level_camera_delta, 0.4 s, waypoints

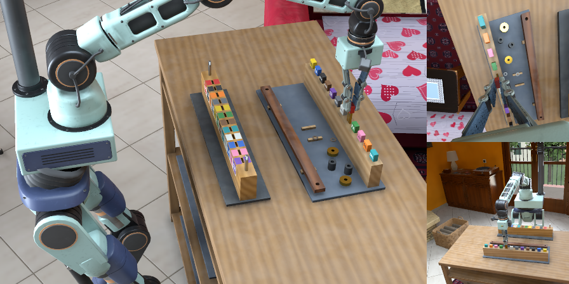R 336 1027 1405, 0 100 1, -97 0 -24, 11. Base. Camera 1169, -1 63 77, 100 1 0

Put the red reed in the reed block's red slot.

R487439506500500500496 B500500500
